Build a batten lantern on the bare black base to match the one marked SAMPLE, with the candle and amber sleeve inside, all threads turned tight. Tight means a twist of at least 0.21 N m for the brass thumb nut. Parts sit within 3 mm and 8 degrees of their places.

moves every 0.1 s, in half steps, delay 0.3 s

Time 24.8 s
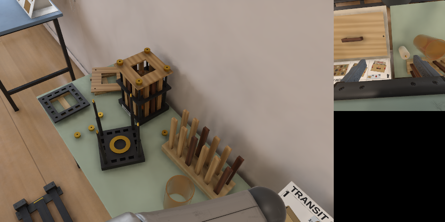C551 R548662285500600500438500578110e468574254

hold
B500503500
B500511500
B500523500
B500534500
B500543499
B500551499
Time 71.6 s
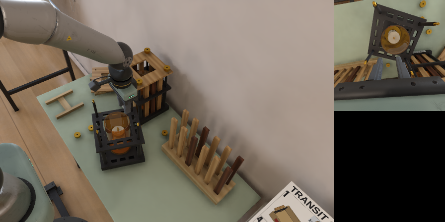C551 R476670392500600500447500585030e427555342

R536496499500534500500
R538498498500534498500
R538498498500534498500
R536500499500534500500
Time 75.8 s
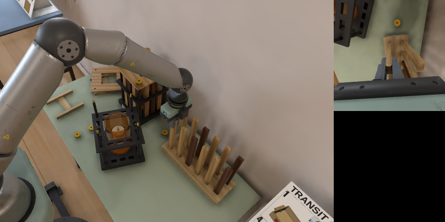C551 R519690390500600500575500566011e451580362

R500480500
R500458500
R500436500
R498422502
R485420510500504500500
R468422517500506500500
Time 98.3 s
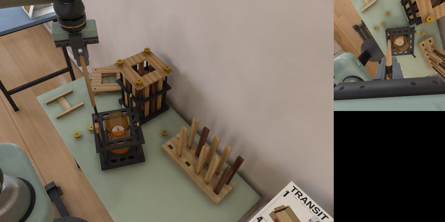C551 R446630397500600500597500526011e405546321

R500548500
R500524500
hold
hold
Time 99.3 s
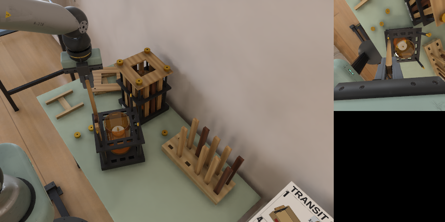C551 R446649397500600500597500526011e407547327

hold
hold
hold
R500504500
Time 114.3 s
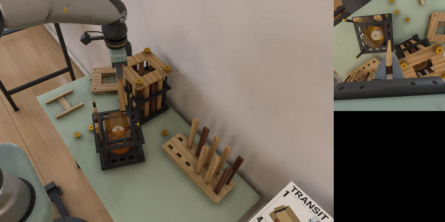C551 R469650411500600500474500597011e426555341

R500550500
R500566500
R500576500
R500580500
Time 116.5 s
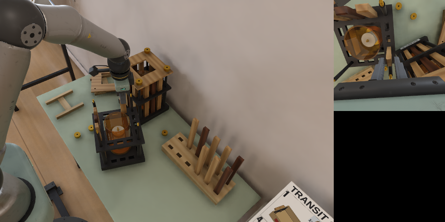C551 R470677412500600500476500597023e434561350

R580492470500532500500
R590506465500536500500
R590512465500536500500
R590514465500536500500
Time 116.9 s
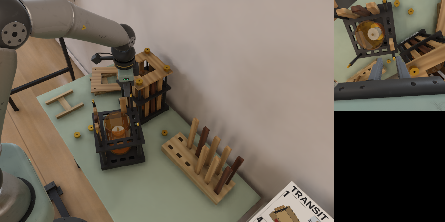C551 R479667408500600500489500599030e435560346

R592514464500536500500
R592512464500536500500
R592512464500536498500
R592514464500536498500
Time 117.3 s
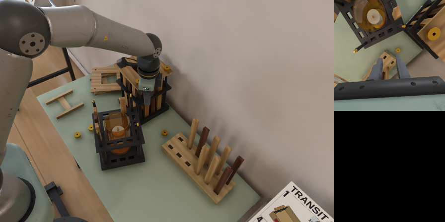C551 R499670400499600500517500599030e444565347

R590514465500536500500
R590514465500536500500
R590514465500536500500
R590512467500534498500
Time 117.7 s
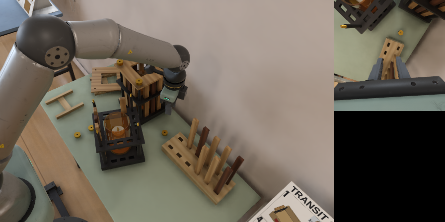C551 R520673392500600500544500590030e454573348

R584512467500532498500
R565510474500526500500
R544508481500518500500
R523504491
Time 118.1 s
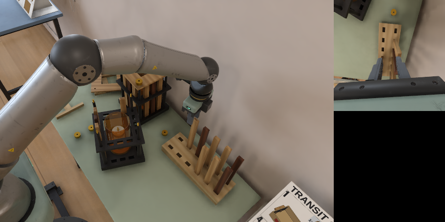C551 R540675384500600500566501575030e466584348

R508500497502502498500
hold
hold
R500516502498504500500
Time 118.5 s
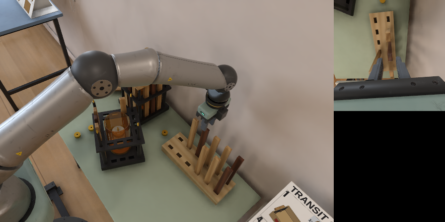C551 R548677381499600500574501567030e469589348

R500534502498506500500
R500548502500504500500
R500552500
R500544500
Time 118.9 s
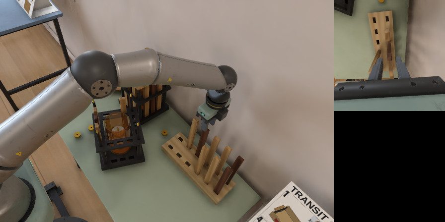C551 R548679381500600500576500565030e470590349

R500530500
R500516498
hold
hold
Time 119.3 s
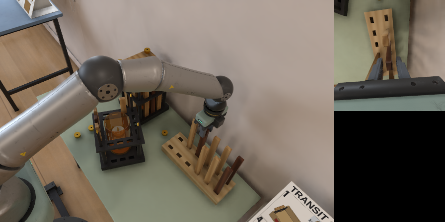C551 R548689381500600500576500564030e472594350

R500498500500500500470
hold
hold
hold
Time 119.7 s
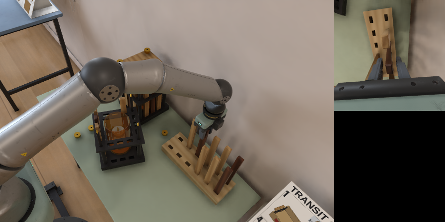C551 R548690381500600500576500564030e472594350

hold
hold
hold
hold
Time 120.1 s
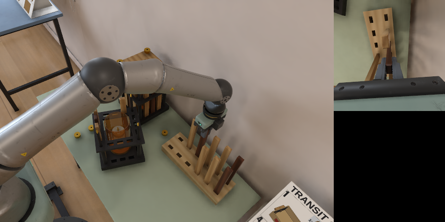C551 R548690381500600500576500564011e472594350

R500496500
R500478500
R500456500e492480489
R498432500e488472486
R496420499500498500500
R475420494500492500500
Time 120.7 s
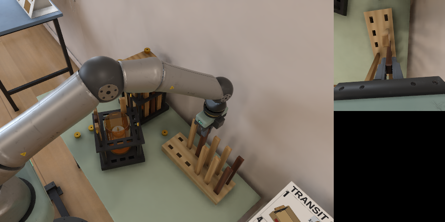C551 R548685381500600500576500564011e471592349

R454428487500484500500
R433438486500476500500
R419446488500472502500
R412450495498470502500
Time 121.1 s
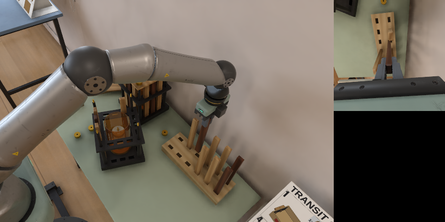C551 R543668379500600500572500569011e464580345

R410450503498470500500
R409450515500470500500
R412450523500468502500
R416452531498468502500
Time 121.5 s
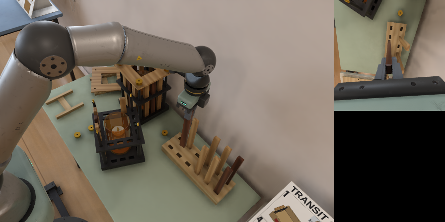C551 R524657378501600500555500584011e449565339

R416452537498470502500
R419450542500470500500
R422450544500470500500
R422452548500468502500
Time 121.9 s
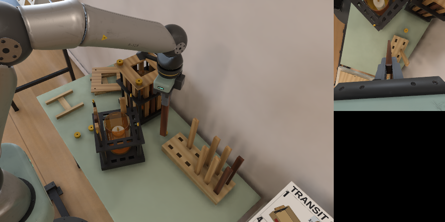C551 R503644386500600500530500595011e435556336

R424450550500468502500
R424450550500470500500
R420452548500470500500
R420456546500468500500
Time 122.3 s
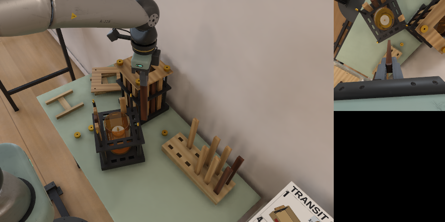C551 R487635395500600500509500600011e426552333

R420462544500468502500
R427478537500472502500
R441500527500478500500
R464534515500488500500
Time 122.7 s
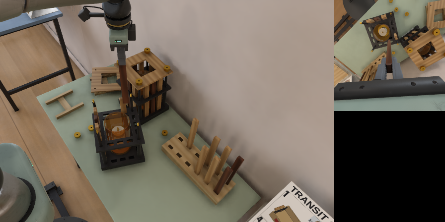C551 R470625406500600500485500599011e419550332

R484566504500494500500
R496588501
R498592500
R500574500
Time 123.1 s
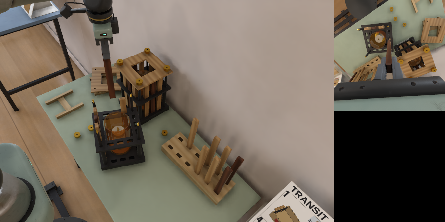C551 R461632409500600500474500597011e417550334

R500548500
R500524500
hold
hold
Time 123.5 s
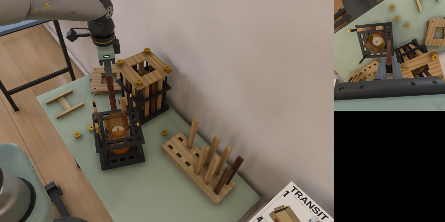C551 R460648409500600500474500596011e421552337

hold
R500502498500502500500
R502508498
R502510500500504500500
R502510502
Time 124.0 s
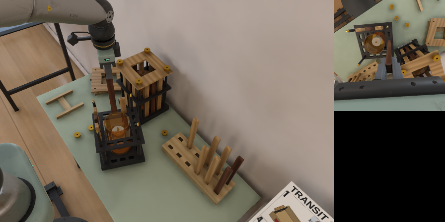C551 R461649409500600500474500597011e421552338

R502510500500504500500
R502512500
R500512500
R500510500
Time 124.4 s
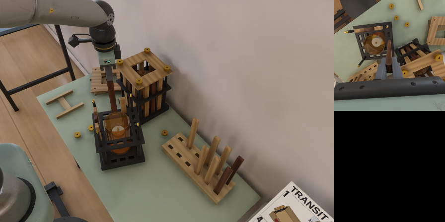C551 R461651409500600500477500597011e421552339

R500510500
R500510500
R500508500
hold
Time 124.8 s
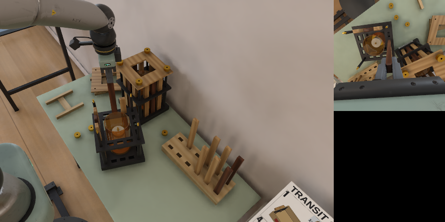C551 R461654409500600500477500597011e422553339

hold
hold
R500520500
R500540500
R502552500
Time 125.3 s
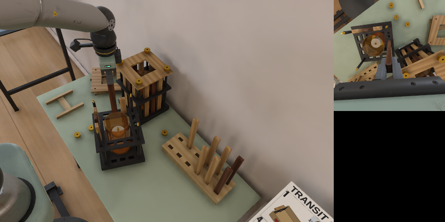C551 R461655409500600500477500597011e422553340

R500554500
R500556500
R500556500
R500556500
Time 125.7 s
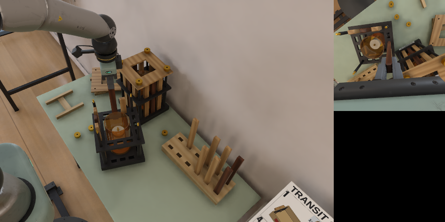C551 R461664409500600500477500597011e426556344

R500556500
R500550500
R500540500
R500522500
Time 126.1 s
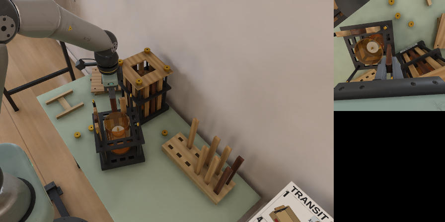C551 R461677409500600500477500597011e430559350

R500508500
hold
hold
R500502500
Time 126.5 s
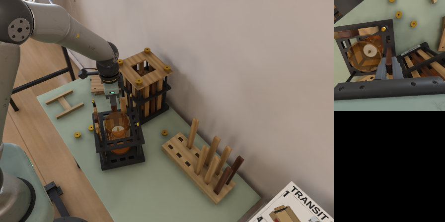C551 R461684409500600500477500597011e431562352

R500506500
R500510500
R500512500
R500512500
R500510500
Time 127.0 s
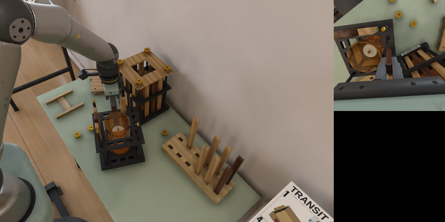C551 R461685409500600500477500597011e432562353

R500510500
hold
R500500500
hold
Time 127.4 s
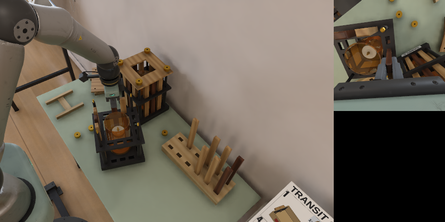C551 R461688409500600500477500597011e433563354

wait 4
R502502500
R502506500
hold
hold
R500500500
hold
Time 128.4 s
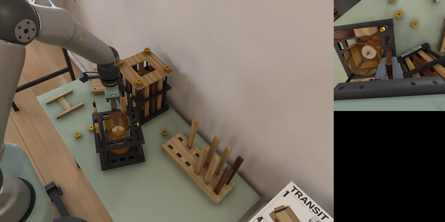C551 R461688409500600500477500597011e433563354

hold
hold
R500500500500500500511
hold
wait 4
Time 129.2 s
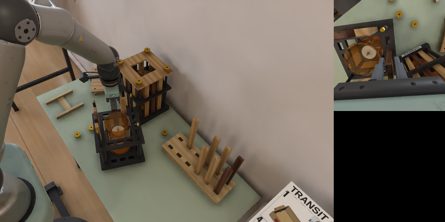C551 R461688409500600500477500597022e433563354

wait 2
R500494500
R500480500
R500462500
R502440500
R510430497500504500508
R529438492500512500500
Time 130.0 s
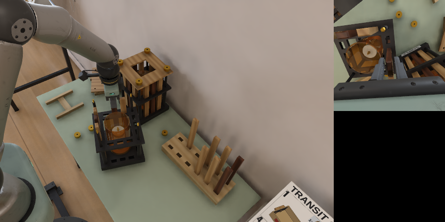C551 R461683409500600500477500597022e431561352

R555454488500522500500
R574474483500528500500
R586488479500532500500
R588498479500534500500
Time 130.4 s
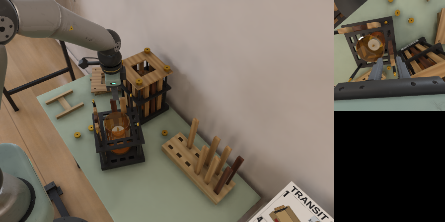C551 R468670408500600500487500599030e429557346

R590502481500536500500
R588506479500536500500
R588510479500534500500
R590514479500534500500
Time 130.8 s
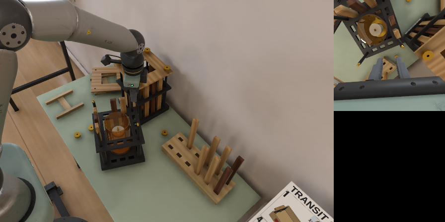C551 R487668403500600500513500599030e436561347

R588516481500534500500
R588516479500534500500
R588516479500534498500
R588516479500534498500
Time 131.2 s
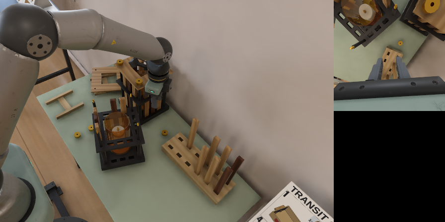C551 R507671398499600500539500592030e446568349

R588516479500534500500
R586516479500534500500
R576514483500530498500
R555510488502522498500
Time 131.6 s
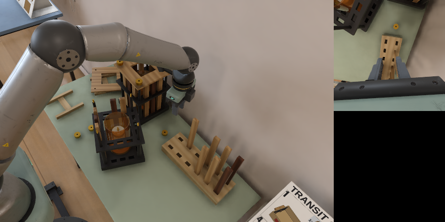C551 R526675394499600500562501579030e457577352

R535506491502514498500
R518502495500506500500
hold
hold
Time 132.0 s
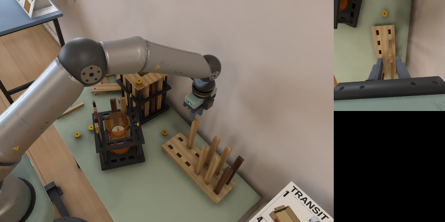C551 R539677390500600500575500566030e464586352

hold
R496516503
R494532503500498498500
R494544503
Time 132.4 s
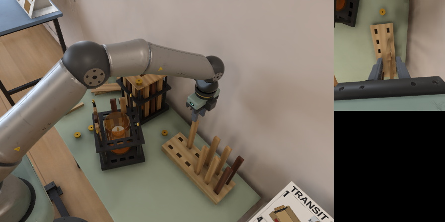C551 R540677390500600500575500566030e464586353

R498548500
R500544500
R500530500
R500514500
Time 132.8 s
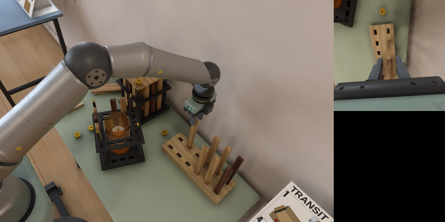C551 R539686391500600500574500567030e466589354

hold
hold
R500500500500500500470
hold
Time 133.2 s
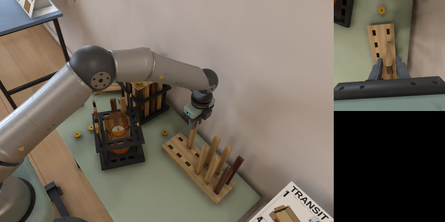C551 R539690391500600500574500567030e466591355

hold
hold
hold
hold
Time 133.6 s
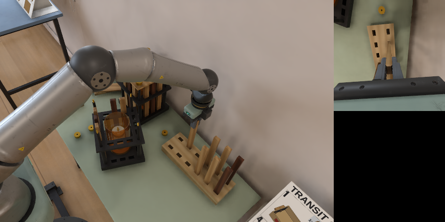C551 R539690391500600500574500567011e467591355

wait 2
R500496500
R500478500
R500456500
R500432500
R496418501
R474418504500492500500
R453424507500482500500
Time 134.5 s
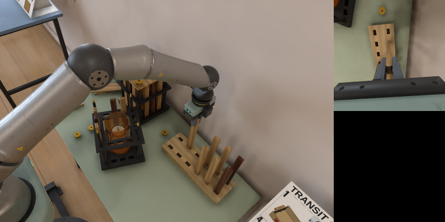C551 R539683391500600500574500567012e464587353

R435432512500476500500
R423438515500472500500
R417442516500470502500
R415442514498470502500
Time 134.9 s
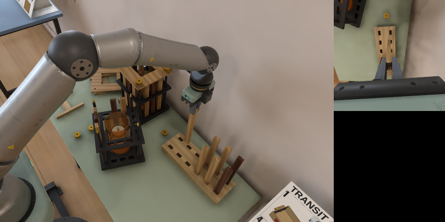C551 R532666392501600500568499573011e455575350

R417444514498470500500
R415442516500470500500
R415442514500470502500
R417444514498470502500
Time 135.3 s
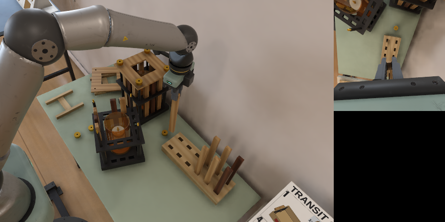C551 R514653395501600500549500587011e441563346

R417444514498470500500
R415442516500470500500
R415444516500470500500
R415446516500470502500
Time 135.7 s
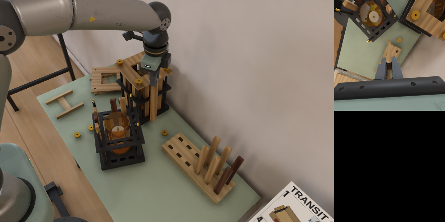C551 R495640399500600500528500596011e429555339

R413450515500468502500
R411456515500468500500
R408464518498468500500
R412474517498468500500
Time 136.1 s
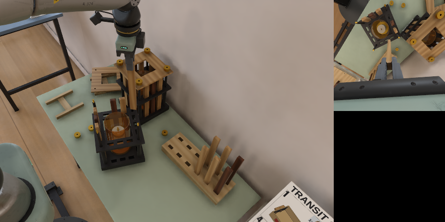C551 R476627402501600501504499600011e418550333

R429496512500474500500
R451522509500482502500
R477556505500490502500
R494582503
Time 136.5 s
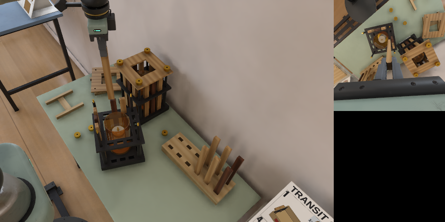C551 R456621406501600500480500598011e411548328

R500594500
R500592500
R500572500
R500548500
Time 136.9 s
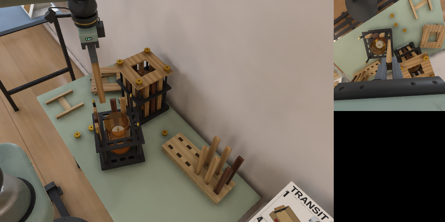C551 R451635407500600500474500596011e412548331

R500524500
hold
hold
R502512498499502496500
